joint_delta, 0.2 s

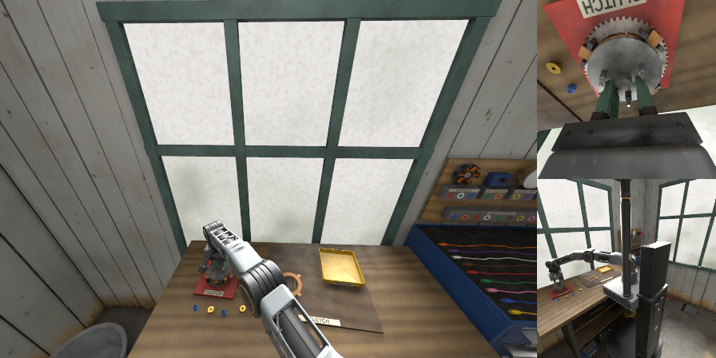R joints -39 73 35 0 71 44, 559 404 77, 1 0 -100, 9 100 0, 28. Torso joints 574. Base. Camera 32 170 771, 89 3 -46, 4 -100 0

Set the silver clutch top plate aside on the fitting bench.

R500502499500499500500 B500500500
